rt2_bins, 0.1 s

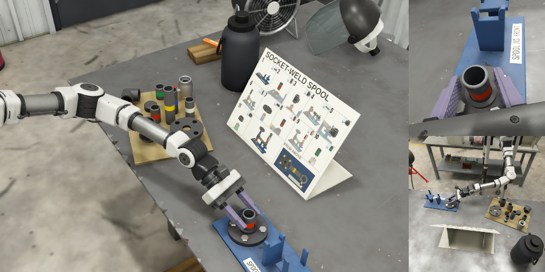R 718 -530 64, 13 -86 -50, -99 -15 1, 48. Base. Camera 118 -1069 1045, 48 58 -66, 76 -65 -1

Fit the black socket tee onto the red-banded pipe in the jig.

0 127 134 130 129 127 128 113 128 128 128
